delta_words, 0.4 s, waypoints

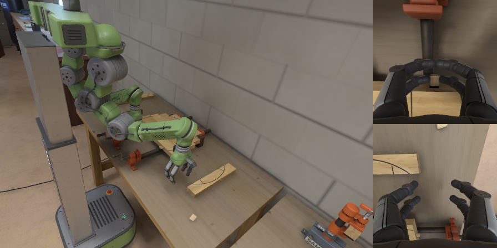R 52 685 677, 0 100 0, -77 0 -64, 65, tips 18 -41 147, 18 41 147, -18 41 146, -18 -40 146. L -230 741 1082, 0 100 0, -64 0 77, 0, tips 18 8 130, 18 -5 130, -18 -16 131, -18 16 131. Base. Camera 807, 7 52 85, 99 -13 0

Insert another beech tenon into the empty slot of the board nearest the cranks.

R right 0 open 1t500500500i500500500m500500500r500500500 L right 5 away 3 tipaway 0t500499500i500501499m500503499r500497499 B500500500
